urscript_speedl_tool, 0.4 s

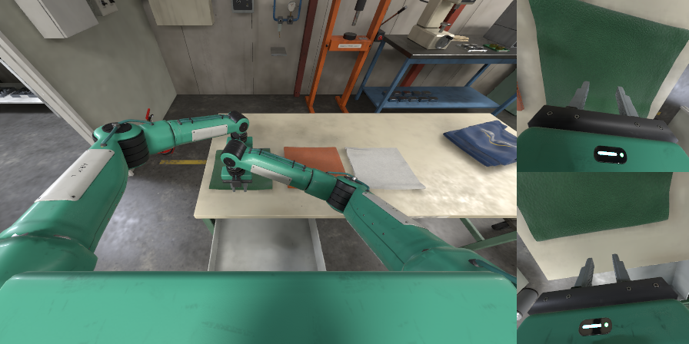R -78 611 389, 0 100 -1, 100 0 0, 36. L -80 617 563, 1 100 -1, -100 1 0, 52. Base. Head 0 52. Camera 1493, 0 79 62, 100 0 0

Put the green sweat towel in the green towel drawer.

speedl(in_tool([0.000, 0.000, 0.000, 0.00, 0.00, 0.00]), a=5) # right
rq_move(172) # right
speedl(in_tool([0.001, -0.001, 0.001, 0.00, -0.01, 0.00]), a=5) # left
rq_move(135) # left
set_base([0.156, -0.001, 0.000])
set_head([0.00, 0.00])
